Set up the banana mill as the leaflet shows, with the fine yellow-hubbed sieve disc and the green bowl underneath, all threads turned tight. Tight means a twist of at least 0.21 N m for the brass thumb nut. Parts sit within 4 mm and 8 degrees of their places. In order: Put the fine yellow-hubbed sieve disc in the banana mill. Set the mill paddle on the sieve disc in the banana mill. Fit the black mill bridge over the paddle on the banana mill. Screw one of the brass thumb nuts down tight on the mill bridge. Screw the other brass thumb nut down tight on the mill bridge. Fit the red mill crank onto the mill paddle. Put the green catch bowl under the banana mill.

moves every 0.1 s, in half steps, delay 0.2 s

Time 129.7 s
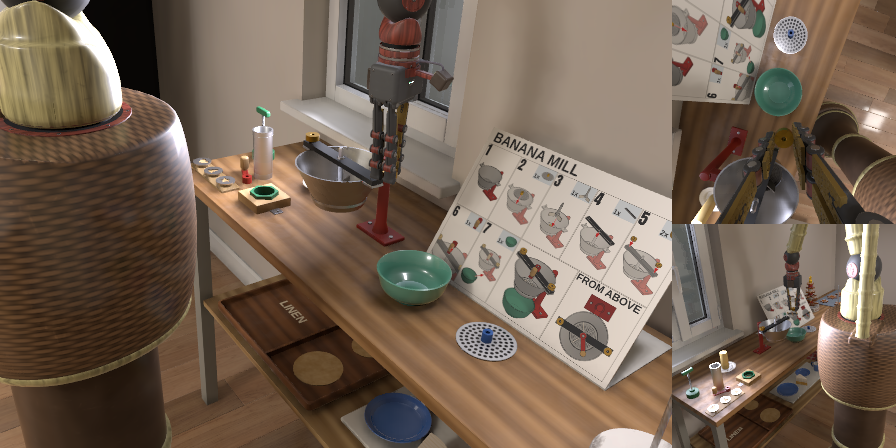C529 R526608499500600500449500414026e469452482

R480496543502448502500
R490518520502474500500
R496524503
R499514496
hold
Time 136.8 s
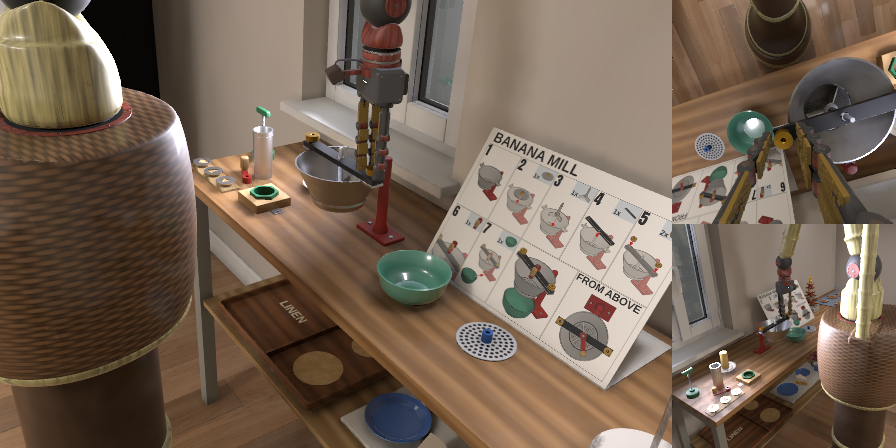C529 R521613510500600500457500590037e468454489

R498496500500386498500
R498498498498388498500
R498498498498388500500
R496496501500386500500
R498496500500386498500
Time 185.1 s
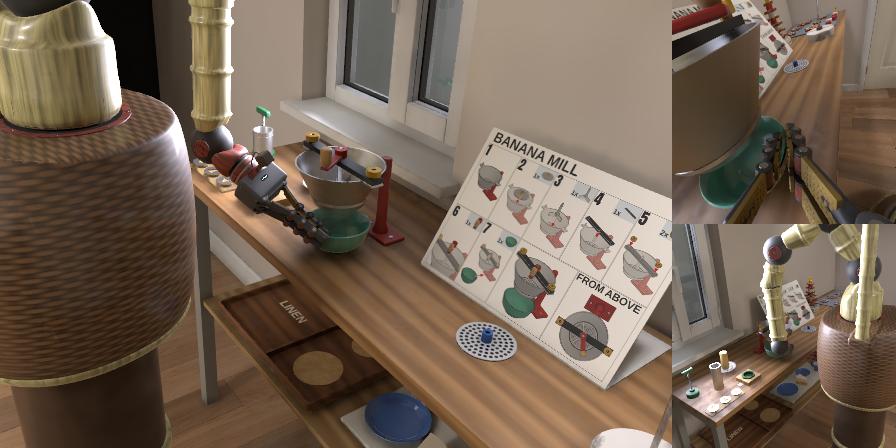C529 R499654517579551465447527420005e443514537

hold
R501500496
R501502496
R499504496
R500502498500500500524
R500500498
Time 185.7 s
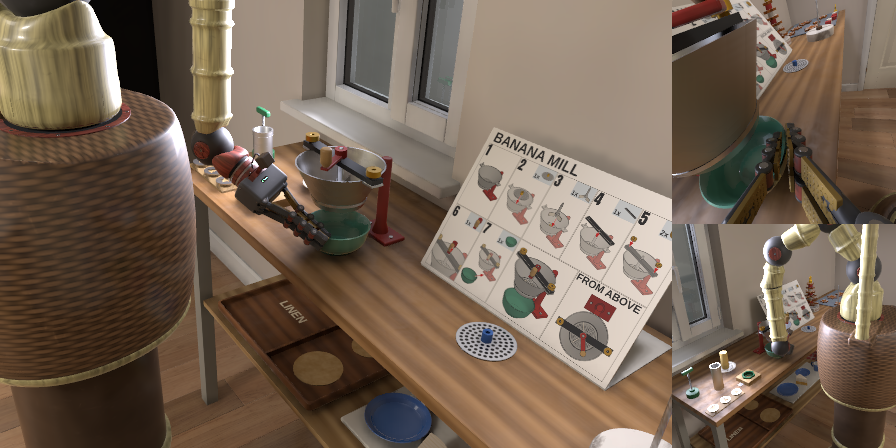C529 R499655517579551465447526420005e443515537

hold
hold
hold
hold
hold
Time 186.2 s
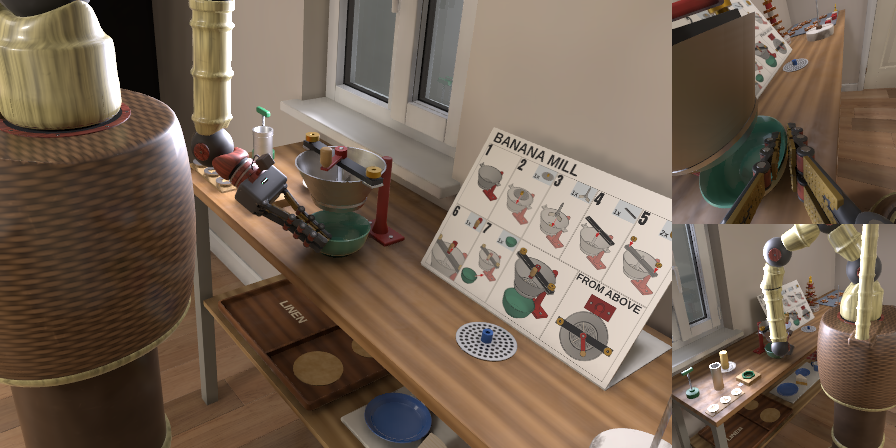C529 R499656517579551465447526420013e443516537

hold
R498496498
R486484503
R471470508
R458458513500500500503
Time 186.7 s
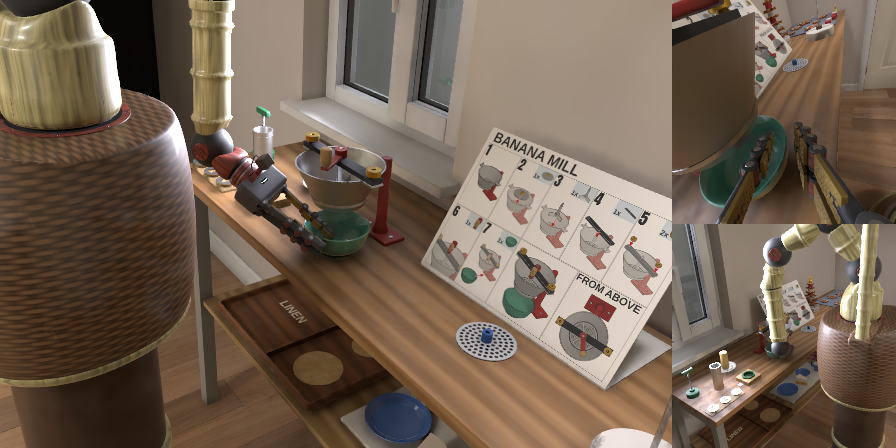C529 R499656517579551465447526420030e443516537

R447452513500500500513
R441448510
R436446505500500500531
R433448499
R436450495500502500534
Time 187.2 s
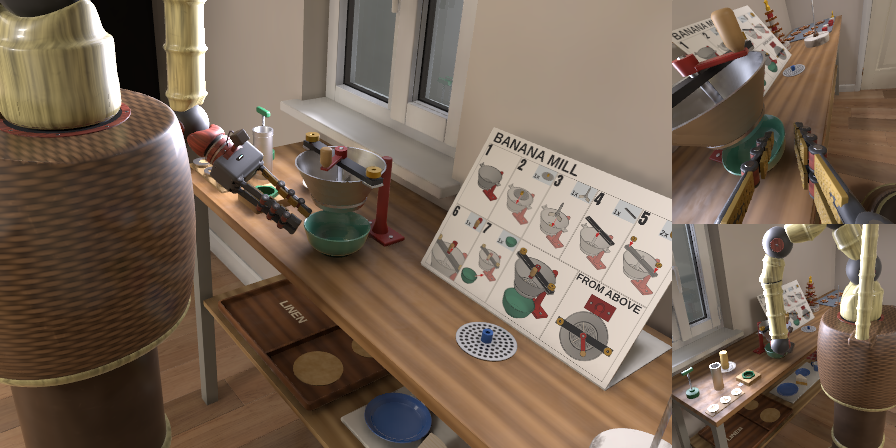C529 R485644520579551465447527419033e431505540

R448462494
R464474495
R483486495
hold
hold
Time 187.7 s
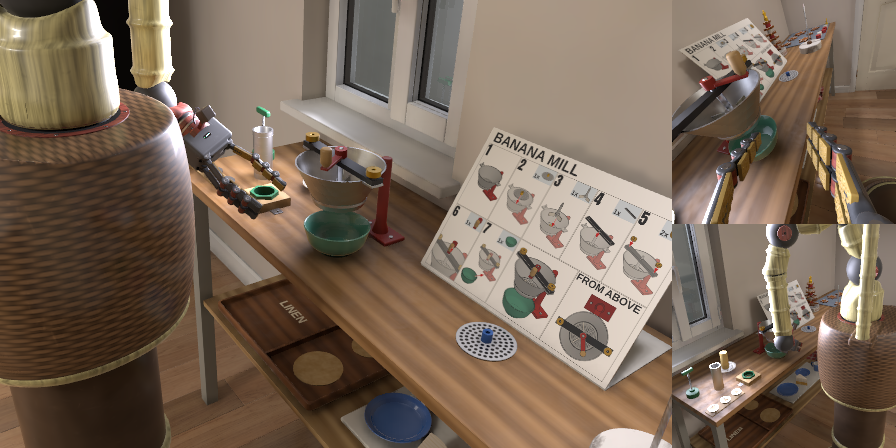C529 R472634520579551465447527419070e418495540

hold
hold
hold
hold
hold
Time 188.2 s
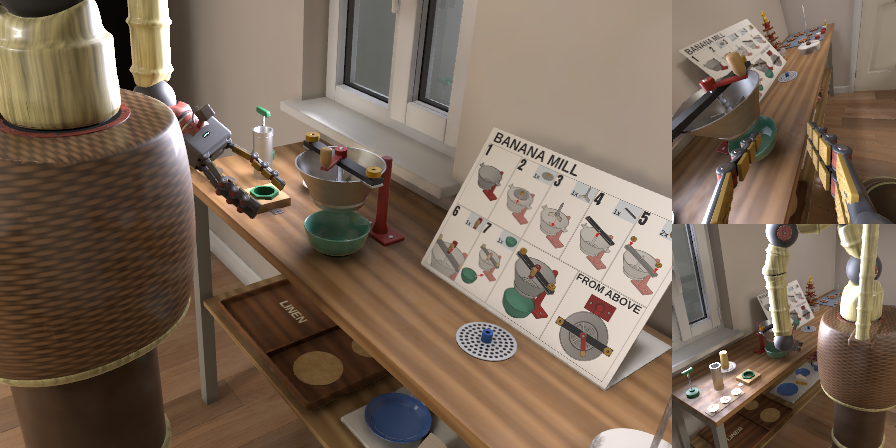C529 R472634520579551465447527420070e417494540

hold
hold
hold
hold
hold
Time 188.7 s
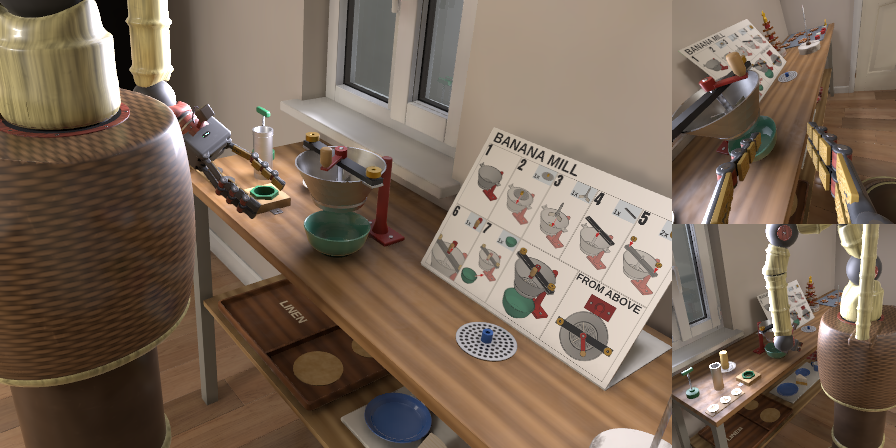C529 R472634520579551465447527420070e417494540

done
